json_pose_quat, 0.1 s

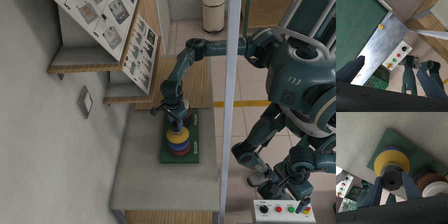R 550 -91 995, 0 0 -100, 32 -95 0, 40. L 349 361 1012, 0 0 -100, 0 -100 0, 110. Base. Camera 768 636 1906, -17 -65 -74, -92 38 -12
{"right": {"position": [0.550, -0.091, 0.995], "rotation": [0.000, 0.987, 0.163, -0.001], "gripper": 0.040}, "left": {"position": [0.349, 0.361, 1.012], "rotation": [0.000, -1.000, -0.001, 0.000], "gripper": 0.110}, "base": [0.000, 0.000, 0.000]}

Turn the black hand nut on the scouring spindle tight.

{"right": {"position": [0.551, -0.092, 0.996], "rotation": [0.000, 0.998, -0.059, -0.001], "gripper": 0.030}}
